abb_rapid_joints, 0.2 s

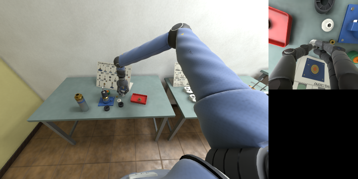R joints 105 21 -126 90 -60 13 83, 835 -109 46, 0 0 -100, 24 97 0, 3, tips 0 -13 177, 15 15 178, -15 12 178. Torso joints 642. Base. Head -16 41. Camera 139 -28 706, 72 -21 -66, -28 -96 0
MoveAbsJ [105.0,21.1,-125.6,90.3,-59.9,13.4,82.5], vmax, fine, tool0;
g_MoveTo 3.4;
Set_thumb [0.0,-12.8,176.6];
Set_index [15.2,14.7,177.7];
Set_middle [-15.2,11.5,178.0];
Set_torso [642.3];
Set_base [0.0,0.0,0.0];
Set_head [-16.1,41.0];

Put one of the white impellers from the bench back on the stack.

MoveAbsJ [107.4,21.1,-123.8,91.4,-62.4,15.3,83.2], vmax, fine, tool0;
g_MoveTo 0.0;
Set_thumb [0.0,-7.1,174.1];
Set_index [15.2,10.6,176.2];
Set_middle [-15.2,7.2,176.2];
Set_head [-15.9,41.1];
